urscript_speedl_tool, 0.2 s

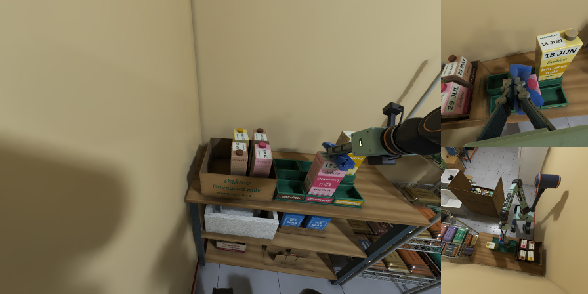R 381 313 417, 2 69 72, 100 1 -3, 3. Base. Head 4 35. Camera 552, 0 58 81, 100 0 0

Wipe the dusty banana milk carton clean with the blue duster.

speedl(in_tool([0.043, -0.059, 0.045, 0.00, 0.00, -0.01]), a=5)
rq_move(255)
set_base([0.000, 0.000, 0.00])
set_head([0.00, 0.00])
